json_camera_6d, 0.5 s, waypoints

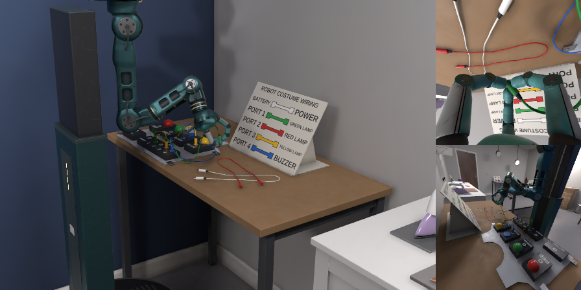R 15 -8 2202, 52 73 45, 17 -61 78, 10, tips 0 -12 135, 13 7 136, -11 7 136. Base. Camera 825, 0 -94 -33
{"arm": {"position": [0.015, -0.008, 2.202], "rotation": [-0.836, 0.327, 0.440, 0.173, -0.605, 0.777], "gripper": 0.010, "thumb": [0.000, -0.012, 0.135], "index": [0.013, 0.007, 0.136], "middle": [-0.011, 0.007, 0.136]}, "base": [0.000, 0.000, 0.000]}

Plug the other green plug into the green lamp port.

{"arm": {"position": [-0.046, -0.050, 2.279], "rotation": [-0.592, -0.021, 0.806, 0.443, -0.843, 0.304], "gripper": 0.000, "thumb": [0.000, -0.010, 0.134], "index": [0.007, 0.004, 0.133], "middle": [-0.006, 0.004, 0.132]}, "base": [0.000, 0.000, 0.000]}
